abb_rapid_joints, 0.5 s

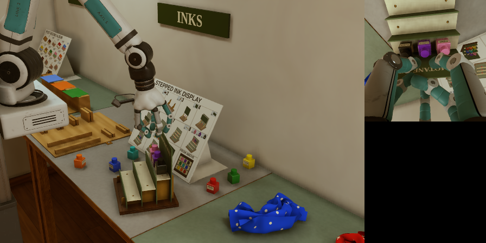R joints 42 10 132 8 30 -58, 383 -264 1090, 15 -5 -99, 97 18 14, 33, tips 0 -25 147, 23 -8 147, -8 -11 124, -21 28 148, -23 -7 147. Torso joints 823. Base. Camera -229 -1285 1617, 53 75 -38, 82 -58 0
MoveAbsJ [41.7,9.8,131.8,7.5,30.4,-58.0], vmax, fine, tool0;
g_MoveTo 32.8;
Set_thumb [0.0,-24.7,146.5];
Set_index [23.0,-7.7,146.8];
Set_middle [-7.8,-10.8,124.0];
Set_ring [-20.9,28.3,148.5];
Set_little [-23.1,-7.2,146.5];
Set_torso [822.7];
Set_base [0.0,0.0,0.0];

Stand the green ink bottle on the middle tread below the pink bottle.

MoveAbsJ [41.6,8.7,130.9,7.2,32.7,-56.5], vmax, fine, tool0;
g_MoveTo 31.9;
Set_thumb [0.0,-24.9,146.3];
Set_index [23.4,-8.4,146.8];
Set_middle [-12.8,-18.1,110.3];
Set_ring [-14.9,20.3,146.5];
Set_little [-23.2,-7.4,146.5];
Set_base [-0.1,0.2,0.0];
